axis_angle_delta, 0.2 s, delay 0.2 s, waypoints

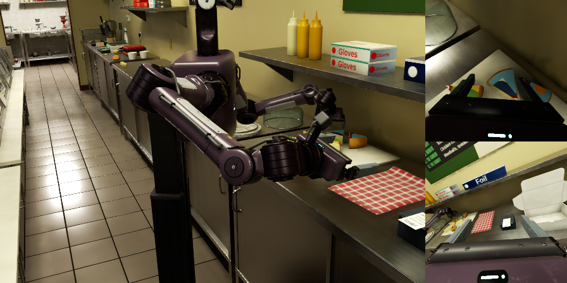R 424 -534 354, 72 67 -18, 62 -74 -27, 110. L 532 502 99, 23 67 -71, 95 -32 0, 95. Base. Camera 256 -1414 688, -13 94 -33, 99 13 -5

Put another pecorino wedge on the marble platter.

right position: 0.0 0.0 0.0; rotation: -0.66 -0.75 -0.03 0.1
left position: 3.1 -3.0 0.4; rotation: -0.67 -0.52 -0.52 0.3
base: -0.1 0.0 0.0
